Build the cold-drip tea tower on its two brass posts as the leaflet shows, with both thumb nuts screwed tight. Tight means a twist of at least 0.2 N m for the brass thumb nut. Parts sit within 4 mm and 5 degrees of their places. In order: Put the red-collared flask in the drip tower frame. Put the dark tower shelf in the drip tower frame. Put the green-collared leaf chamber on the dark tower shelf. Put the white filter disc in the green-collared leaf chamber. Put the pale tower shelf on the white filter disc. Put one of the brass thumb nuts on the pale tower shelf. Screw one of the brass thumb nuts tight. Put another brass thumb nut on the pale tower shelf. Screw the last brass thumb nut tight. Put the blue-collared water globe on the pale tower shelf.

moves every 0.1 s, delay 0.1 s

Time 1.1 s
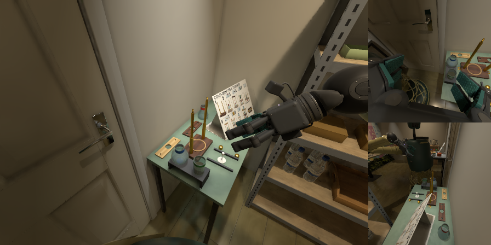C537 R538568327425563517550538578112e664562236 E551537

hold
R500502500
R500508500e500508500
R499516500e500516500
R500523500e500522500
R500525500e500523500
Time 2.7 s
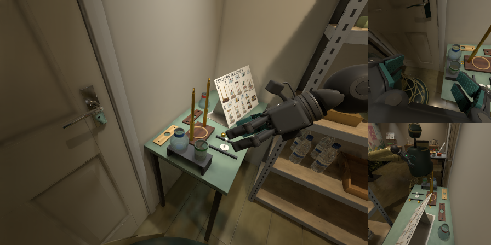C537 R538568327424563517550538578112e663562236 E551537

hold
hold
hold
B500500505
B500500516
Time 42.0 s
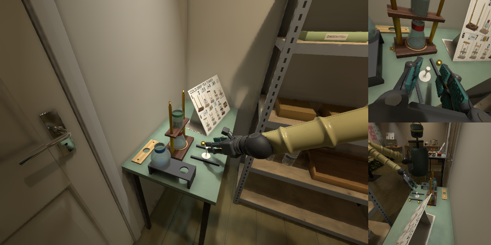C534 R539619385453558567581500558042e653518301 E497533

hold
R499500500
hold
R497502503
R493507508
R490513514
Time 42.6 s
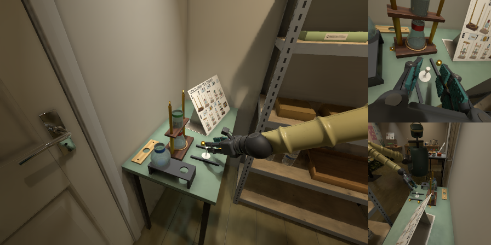C534 R538619386453558566581500558042e653518302 E497533

R488516517
R489514516
R491510511
R494506506
hold
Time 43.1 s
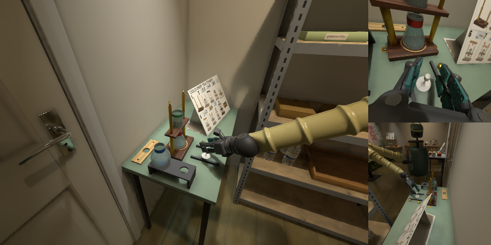C534 R533626393453558566582500558042e648523313 E497533

hold
R500499500500500500460
R499500500500500500460
R499500500500500500461
hold
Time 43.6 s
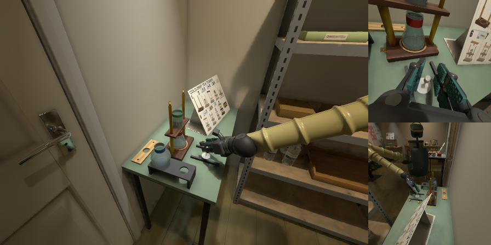C534 R533627394453558566582500558019e648524314 E497533

hold
hold
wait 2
R500488500
R498474500500501500500
R490459499500505500500
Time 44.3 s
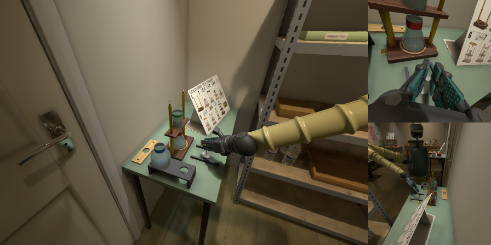C534 R532624394453558567582500558013e647523313 E497533

R481450499500510499500e463445489
R476446500500512499500e451437487
R474444501500511499500
R474445503500508500500
R472446504500505500500
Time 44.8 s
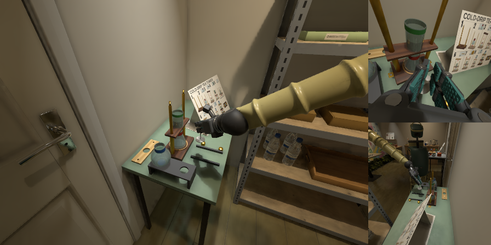C534 R522596394465558573590500543013e629495305 E497533

R469448506500501500500
R467449509500498499500e448457470
R467455512500495500500e448464473
R470464513500494500500e453473479
R482479509e473486489
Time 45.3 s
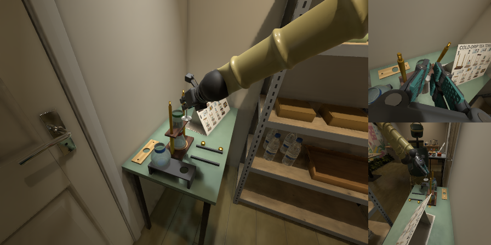C534 R504568400463559572589500546013e596468288 E497533

Re493497498
hold
hold
R499500500
hold
